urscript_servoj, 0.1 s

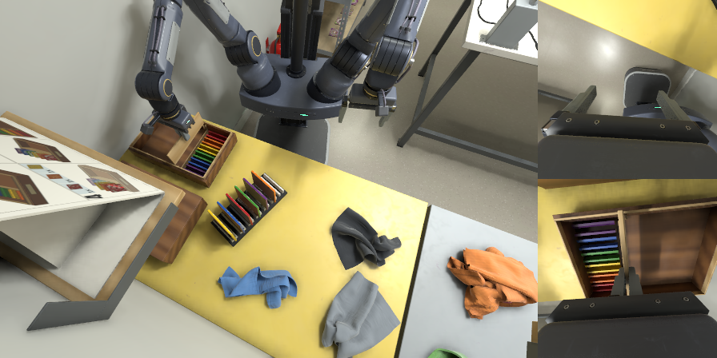R joints 6 18 -3 91 -20 69 15, 454 -328 105, 0 0 -100, -28 -96 0, 5. L joints -22 3 -12 104 -20 78 15, 370 231 172, 0 0 -100, 0 -100 0, 110. Torso joints 369. Base. Camera 884 56 801, -41 -10 -91, -16 99 -4
servoj([0.1021, 0.3082, -0.0448, 1.5948, -0.3551, 1.2114, 0.2595]) # right
rq_move(243) # right
servoj([-0.3869, 0.0438, -0.2029, 1.8117, -0.3426, 1.3657, 0.2684]) # left
rq_move(0) # left
set_torso([0.369])
set_base([0.000, 0.000, 0.0000])

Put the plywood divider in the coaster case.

servoj([0.1061, 0.3127, -0.0471, 1.6068, -0.3563, 1.1929, 0.2598]) # right
rq_move(244) # right
